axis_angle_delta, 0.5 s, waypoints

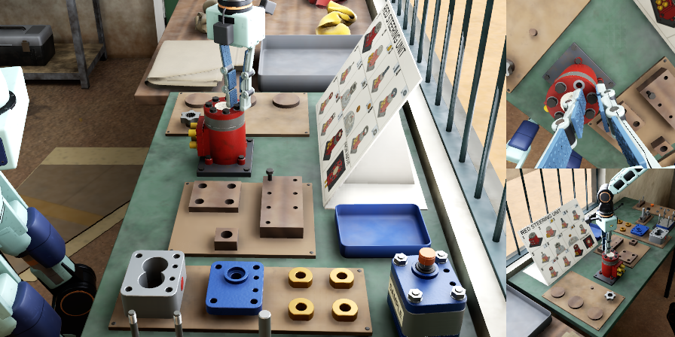R 512 36 969, 0 0 -100, 71 -70 0, 19. Base. Camera 314 -1095 1527, 16 83 -53, 98 -21 -2

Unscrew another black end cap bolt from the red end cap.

position: 0.2 -0.7 0.0; rotation: 0.00 0.00 -1.00 68.5
base: 0.0 0.0 0.0
